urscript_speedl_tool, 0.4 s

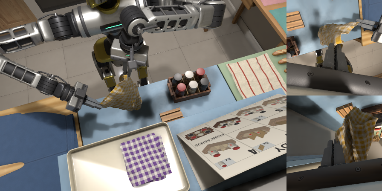R -217 738 269, 78 59 -18, 10 18 98, 2. L -80 577 334, -19 96 -18, -97 -16 17, 3. Base. Camera 1849, -4 92 39, 100 4 0

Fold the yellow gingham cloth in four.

speedl(in_tool([0.009, -0.003, -0.053, -0.05, 0.38, -0.18]), a=5) # right
rq_move(255) # right
speedl(in_tool([-0.024, -0.015, 0.026, 0.02, 0.09, 0.49]), a=5) # left
rq_move(255) # left
set_base([0.000, 0.000, 0.000])
